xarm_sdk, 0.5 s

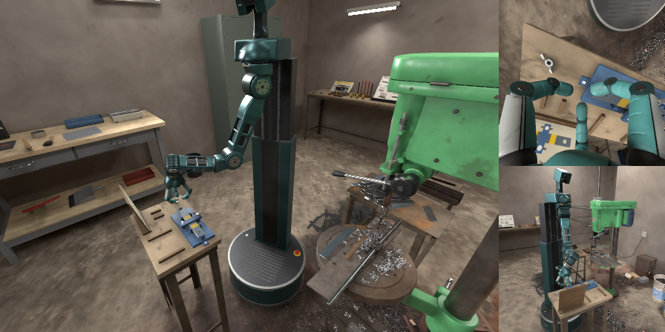R 361 -307 846, 0 0 -100, 52 85 0, 30, tips 0 -23 136, 20 12 136, -20 12 136. Base. Camera 981 446 1503, -77 -43 -47, -47 88 -4
arm.set_servo_cartesian([361.3, -306.9, 846.0, -180.0, 0.0, 148.7])
arm.set_gripper_position(175)
arm.move_thumb(0.0, -23.3, 136.1)
arm.move_index(20.5, 11.8, 136.4)
arm.move_middle(-20.4, 11.8, 136.4)
base.move(0.0, 0.0, 0.0)

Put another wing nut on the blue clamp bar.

arm.set_servo_cartesian([330.9, -372.1, 827.1, -179.8, -0.3, 137.9])
arm.set_gripper_position(177)
arm.move_thumb(0.0, -23.0, 135.9)
arm.move_index(21.6, 11.8, 136.4)
arm.move_middle(-20.7, 11.6, 136.5)
